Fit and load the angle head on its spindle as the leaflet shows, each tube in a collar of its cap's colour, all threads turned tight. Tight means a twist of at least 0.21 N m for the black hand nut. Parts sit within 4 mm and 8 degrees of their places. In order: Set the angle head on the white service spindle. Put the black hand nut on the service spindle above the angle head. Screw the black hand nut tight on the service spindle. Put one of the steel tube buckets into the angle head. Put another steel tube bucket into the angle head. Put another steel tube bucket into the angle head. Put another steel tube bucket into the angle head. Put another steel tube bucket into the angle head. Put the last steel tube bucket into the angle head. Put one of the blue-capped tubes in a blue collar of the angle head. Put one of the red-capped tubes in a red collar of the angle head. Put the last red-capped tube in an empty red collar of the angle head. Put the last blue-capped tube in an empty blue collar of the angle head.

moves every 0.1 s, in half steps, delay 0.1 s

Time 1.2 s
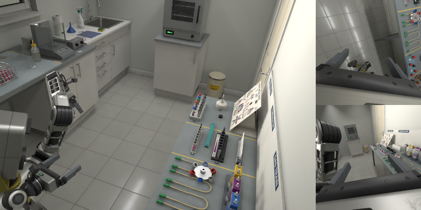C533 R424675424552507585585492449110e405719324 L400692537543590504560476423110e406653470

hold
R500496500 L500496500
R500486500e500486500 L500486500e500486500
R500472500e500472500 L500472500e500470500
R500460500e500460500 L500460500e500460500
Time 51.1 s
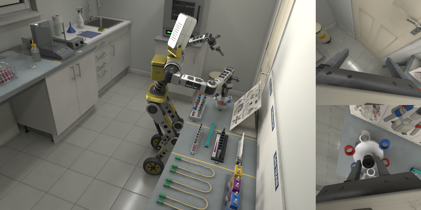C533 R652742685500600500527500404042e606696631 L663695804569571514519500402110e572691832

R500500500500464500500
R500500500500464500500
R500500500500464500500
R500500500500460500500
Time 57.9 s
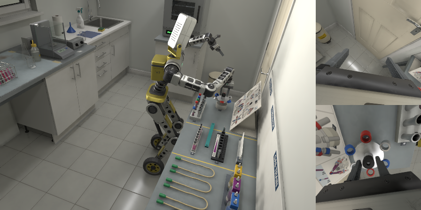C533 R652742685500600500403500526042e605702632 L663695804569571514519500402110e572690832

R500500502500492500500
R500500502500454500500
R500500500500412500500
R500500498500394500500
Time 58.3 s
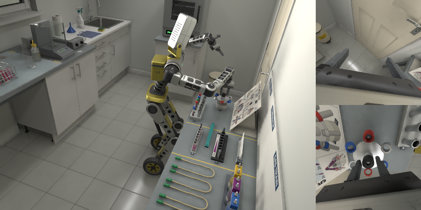C533 R652742685500600500400500492042e606701632 L663695804569571514519500402110e572690832

R500500500500390500500
R500500500500390500500
R500498498500396500500
R500500500500420500500
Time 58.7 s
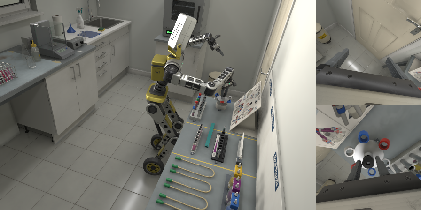C533 R652742685500600500438500421042e606698631 L663695804569571514519500402110e572690832

R500500500500448500500
R500500500500462500500
R500500500500464500500
R500500500500464500500
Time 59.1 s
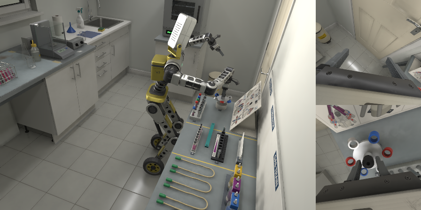C533 R652742685500600500466500406042e606697631 L663695804569571514519500402110e572690832

R500500500500464500500
R500500500500464500500
R500500500500464500500
R500500500500464500500
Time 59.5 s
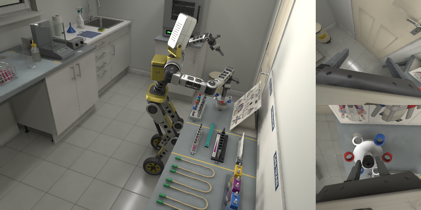C533 R652742685500600500497500400042e606696630 L663695804569571514519500402110e572690832

R500500500500464500500
R500500500500466500500
R500500500500460500500
R500500500500434500500
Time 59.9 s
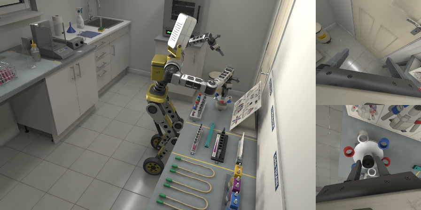C533 R652742685500600500521500402042e606696630 L663695804569571514519500402110e572690832

R500500500500406500500
R500500500500392500500
R500500500500390500500
R500500500500390500500
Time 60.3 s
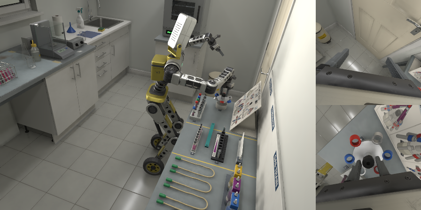C533 R652742685500600500580500440042e606694630 L663695804569571514519500402110e572690832

R500500500500390500500e500500500
R500500500500390500500
R500500500500390500500
R500500500498390500500
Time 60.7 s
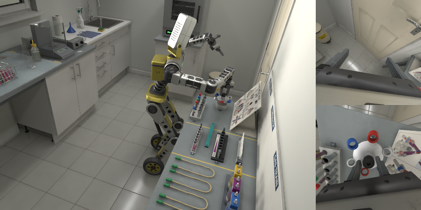C533 R652742685500600500596500529042e606693630 L663695804569571514519500402110e572690832

R500500500498390500500
R500498502500390502500
R500500500500390502500
R500500500500390500500
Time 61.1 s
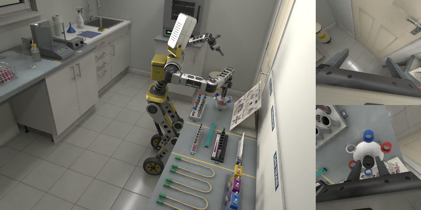C533 R652742685500600500542501591042e606692630 L663695804569571514519500402110e572690832

R500500500500392500500
R500500500500392500500
R500500500500398500500
R500500500500436500500
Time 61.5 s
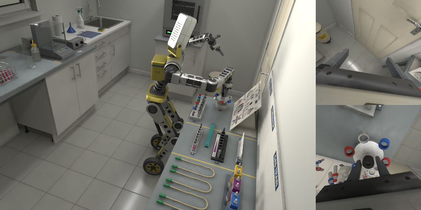C533 R652742685500600500472500596042e606691630 L663695804569571514519500402110e572690832

R500500500500478500500
hold
hold
R500500500500500500460
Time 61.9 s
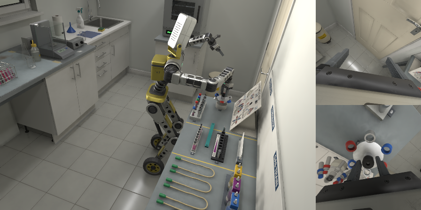C533 R652742685500600500454500589042e606690629 L663695804569571514519500402110e572690832

R500500500500500500460
R500500500500500502469
hold
R500500500500526500500
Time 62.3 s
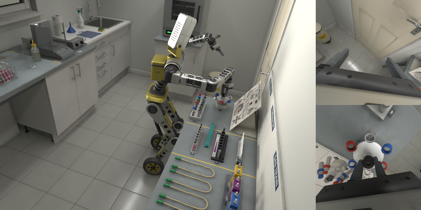C533 R652742685500600500454500589031e606690630 L663695804569571514519500402110e572690832

R500500500500570500500
R500500500500600500500
R500500500500608500500
R500500500500608500500
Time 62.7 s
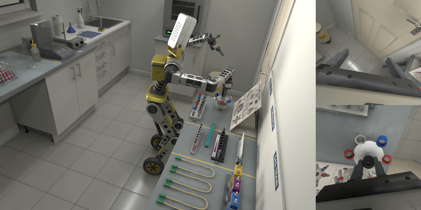C533 R652742685500600500508500600031e606691630 L663695804569571514519500402110e572690832

R500500500500610500500e500512502
R500500500500610500500
R500500500500610500500
R500500500500610500500
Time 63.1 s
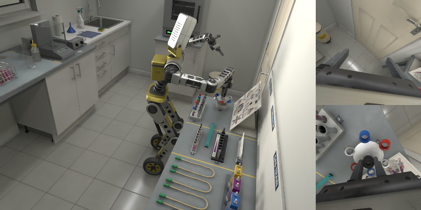C533 R652742685500600500579500561031e606693630 L663695804569571514519500402110e572690832

R500500500500610500500
R500500500498610500500
R500500500498610500500
R500500500500610500500
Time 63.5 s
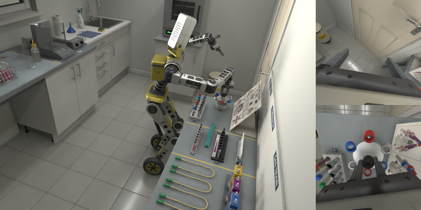C533 R652742685500600500598500482031e606694630 L663695804569571514519500402110e572690832

R500500498500610500500
R500500500498610500500
R498500500498610500500
R498500500500610500500e498512500
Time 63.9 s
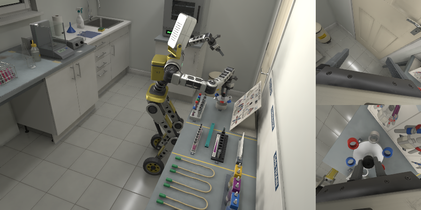C533 R652742685500600500552500415031e606695630 L663695804569571514519500402110e572690832

R498500500500610500500
R498500500498610500500
R498500500498608500500
R498500500498592500500
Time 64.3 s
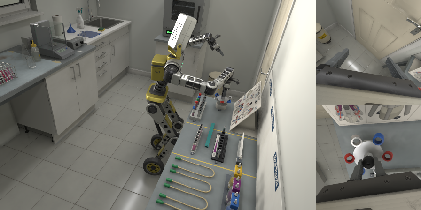C533 R652743685500600500472500404031e606697631 L663695804569571514519500402110e572690832

R498500500498564500500
R498500500498544500500
R498500500498536500500
R498500500498536500500
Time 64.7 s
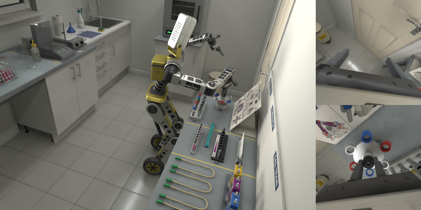C533 R652743685500600500431500427031e606698631 L663695804569571514519500402110e572690832

R498500500500536500500
R498500500500552500500
R498500500500582500500e500514506
R498500500500586500500
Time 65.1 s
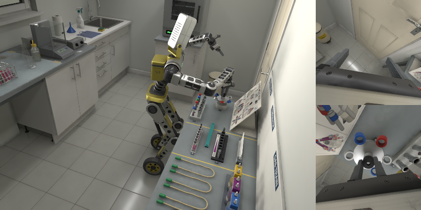C533 R652743685500600500409500458031e606699631 L663695804569571514519500402110e572690832

R500500500500562500500
R500500500500544500500
R500500500500538500500
R500500500500536500500
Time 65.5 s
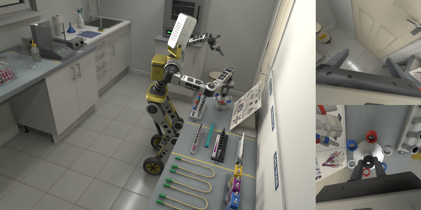C533 R652743685500600500400500506031e605701632 L663695804569571514519500402110e572690832

R500500500500536500500
R500500500500528500511
hold
hold
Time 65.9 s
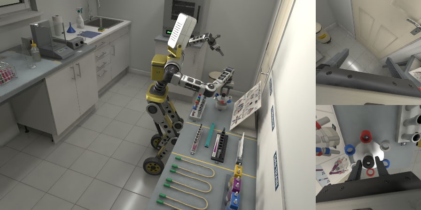C533 R652743685500600500403500525042e605702632 L663695804569571514519500402110e572690832

hold
R500500500500476500500
R500500500500430500500
R500500500500400500500
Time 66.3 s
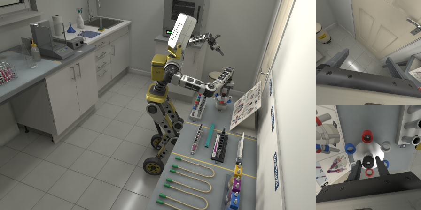C533 R652743685500600500401500510042e605702632 L663695804569571514519500402110e572690832

R500500500500392500500
R500500500500390500500
R500500500500390500500
R500500500500390500500
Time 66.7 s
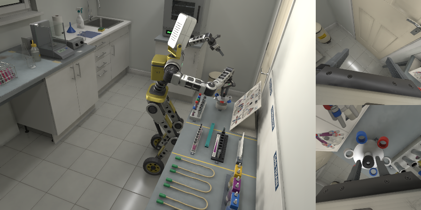C533 R652743685500600500425500434042e606699631 L663695804569571514519500402110e572690832

R500500500500390500500
R500500500498390500500
R500498500500390500500
R500500500500390500500
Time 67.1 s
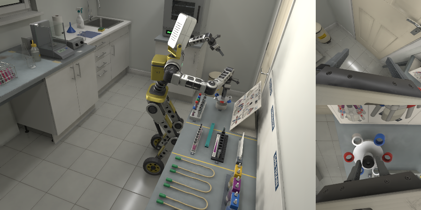C533 R652743685500600499499499400042e606697631 L663695804569571514519500402110e572690832

R500500500500392500500
R500500500500392500500
R500500500500390500500
R500500500500390502500
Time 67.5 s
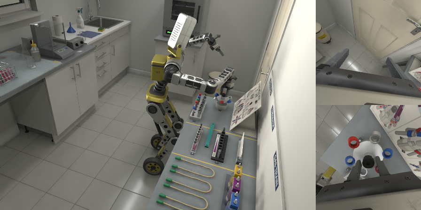C533 R652743685500600500573499432042e606695630 L663695804569571514519500402110e572690832

R500500500500390502500
R500500500500390500500
R500500500500390500500
R500500500500390500500
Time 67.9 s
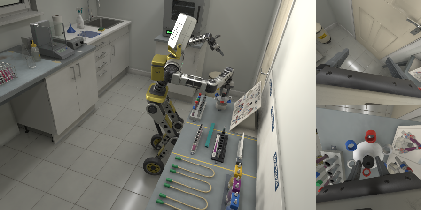C533 R652743685500600499600500509042e606693630 L663695804569571514519500402110e572690832

R500500500500390500500
R500500500500390500500e500502500
R500500500500390502500
R500500500500390502500
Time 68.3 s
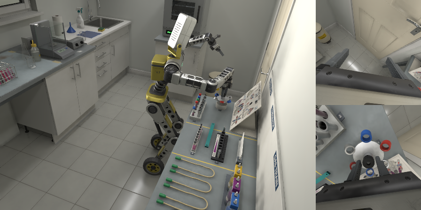C533 R652743685500600500560500580042e606692630 L663695804569571514519500402110e572690832

R500500500500390500500
R500500500500390500500
R500500500500390500500
R500500500500416500500
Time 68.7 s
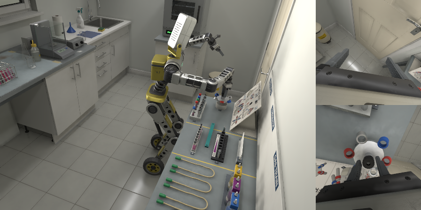C533 R652743685500600500480500598042e606691630 L663695804569571514519500402110e572690832

R500500500500460500500
hold
hold
R500500500500500500460
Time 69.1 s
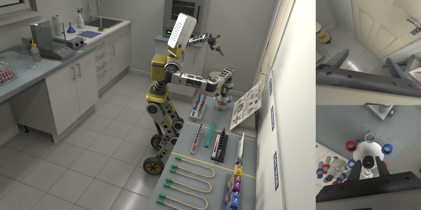C533 R652743685500600500454500589042e606691630 L663695804569571514519500402110e572690832

R500500500500500500460
R500500500500502500463
hold
R500500500500508500500
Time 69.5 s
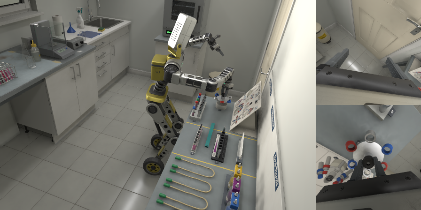C533 R652743685500600500454500589030e606691630 L663695804569571514519500402110e572690832

R500500500500546500500
R500500500500588500500
R500500500500606500500
R500500500500608500500
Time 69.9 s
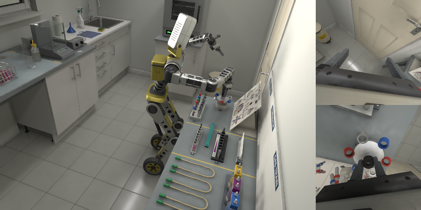C533 R652743685500600500497500600030e606691630 L663695804569571514519500402110e572690832

R500500500500610500500
R500500500500610500500
R500500500500610500500
R500500500500610500500
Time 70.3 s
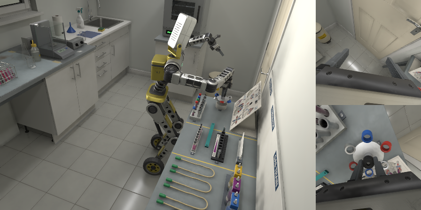C533 R652743685500600500572500569030e606692630 L663695804569571514519500402110e572690832

R500500500500610500500e500510502
R500500500500610500500
R500500500500610500500
R500500500500610500500
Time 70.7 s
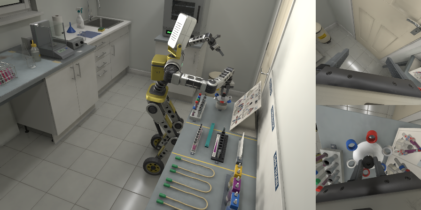C533 R652743685500600500600500493030e606694630 L663695804569571514519500402110e572690832

R500500500500610500500
R500500500500610500500
R500500500498610500500
R498500500498604500500e500510504
